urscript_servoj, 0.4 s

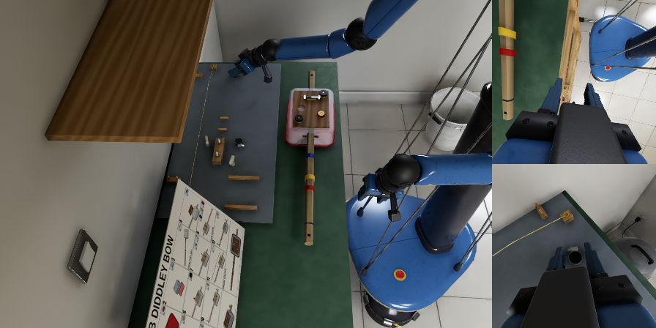R joints 31 21 52 -15 -26 20, 603 -559 40, 57 -48 -67, -64 -77 0, 40. L joints -5 -23 122 17 -92 -100, 311 132 91, 9 -29 -95, -95 25 -17, 44. Torso joints 816. Base. Camera 687 723 1142, -4 -60 -80, -98 16 -8
servoj([0.5379, 0.3739, 0.9082, -0.2691, -0.4625, 0.3473]) # right
rq_move(146) # right
servoj([-0.0844, -0.4063, 2.1287, 0.2905, -1.5977, -1.7402]) # left
rq_move(135) # left
set_torso([0.816])
set_base([0.000, 0.000, 0.0000])

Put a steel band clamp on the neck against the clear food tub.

servoj([0.5425, 0.3977, 0.8239, -0.2713, -0.3990, 0.3427]) # right
servoj([-0.0861, -0.4061, 2.1286, 0.2898, -1.5976, -1.7386]) # left
set_base([0.000, 0.000, 0.0002])
